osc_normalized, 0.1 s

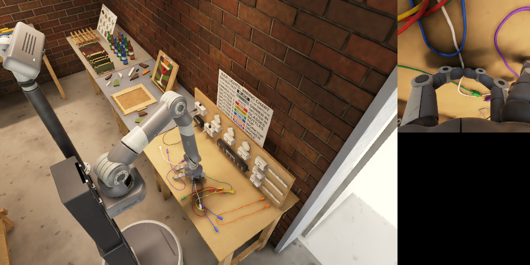R 507 57 845, 11 13 -98, -74 68 1, 0, tips 0 -13 158, 30 125 156, 0 8 161, -30 125 157. Base. Camera 19 -713 2280, 38 56 -74, 83 -56 0

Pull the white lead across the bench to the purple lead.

[0.007, 0.049, 0.042, 0.009, 0.004, 0.038, 1.00, 0.000, 0.000, 0.000, 0.000, 0.000, 0.000, 0.000, 0.008, -0.003, 0.000, 0.000, 0.000, 0.000, 0.000, 0.000]
